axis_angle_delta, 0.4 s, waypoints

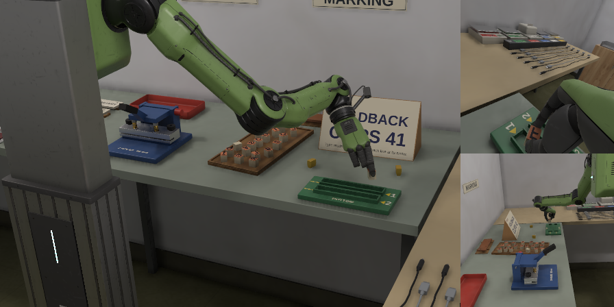R 347 -593 76, 8 -33 -94, -88 -46 8, 8, tips 15 31 124, 15 63 125, 7 45 63, -10 43 56. Base. Camera -1133 -1025 813, 80 45 -41, 46 -88 -6

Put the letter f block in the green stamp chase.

position: -0.1 -2.0 -0.6; rotation: 0.11 -0.02 -0.99 24.8; gripper: 0.0; thumb: 0.1 1.1 -0.3; index: 0.2 -0.9 -0.2; ring: 0.0 0.0 0.0
base: 0.0 0.0 0.0
